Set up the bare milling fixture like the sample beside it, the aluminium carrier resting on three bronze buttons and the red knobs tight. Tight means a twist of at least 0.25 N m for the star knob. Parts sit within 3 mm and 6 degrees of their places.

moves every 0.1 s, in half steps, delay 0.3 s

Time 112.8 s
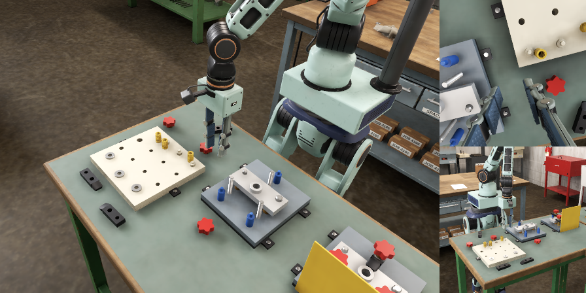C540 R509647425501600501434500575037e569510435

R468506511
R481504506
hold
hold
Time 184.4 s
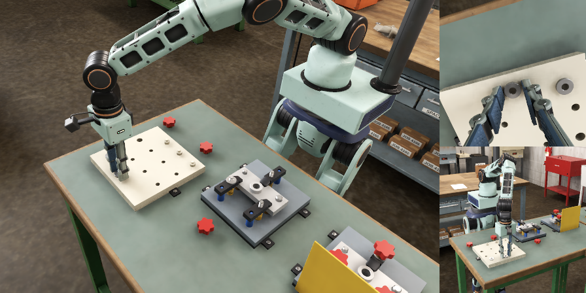C540 R449661413501600501434499575025e526551426

hold
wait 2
R500490500
R503480499
R516464495
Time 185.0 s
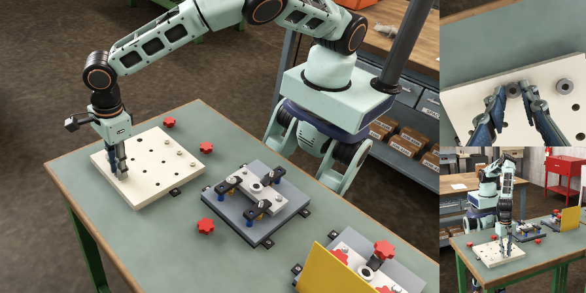C540 R449661413501600501435499576024e526551426

R532454489
R557452480500498500500
R580460471
R593472466
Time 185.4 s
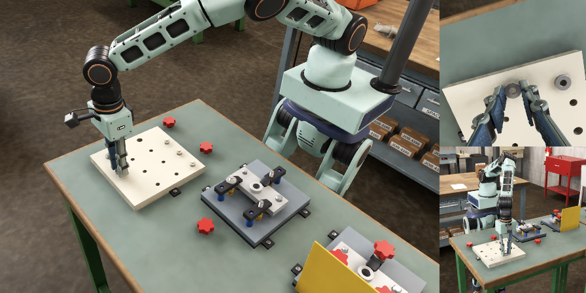C540 R451657413501600501435500576024e528548426

R596478465e572450482
R595480467e571456484
R596480465e569458492
R596482465e568460498
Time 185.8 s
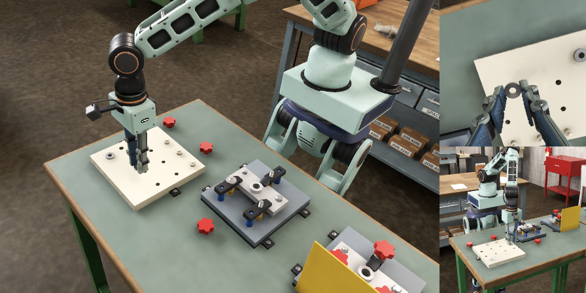C540 R466648407500600501434499575024e541534424

R598480466e569462501
R598480466
R597482464
R596482465
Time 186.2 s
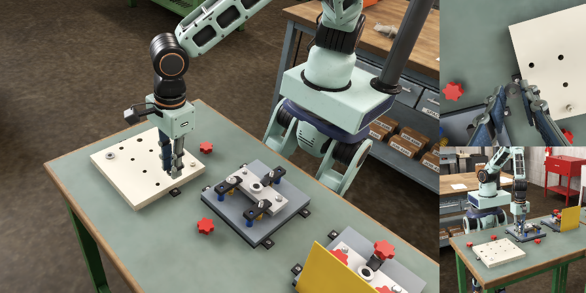C540 R488644399500600501434499575024e557524422

R596480465
R596480465
R595484467
R587494470e549486509
